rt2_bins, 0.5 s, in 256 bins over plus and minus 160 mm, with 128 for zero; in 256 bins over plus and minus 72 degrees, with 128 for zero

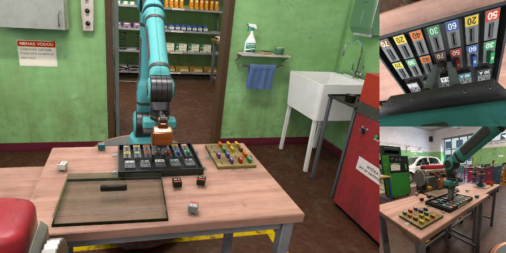R 518 -232 40, 0 0 -100, 45 90 0, 22. Camera 1367 -802 532, -72 60 -36, 62 78 7

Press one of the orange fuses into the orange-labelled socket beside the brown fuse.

0 137 182 154 128 128 128 204
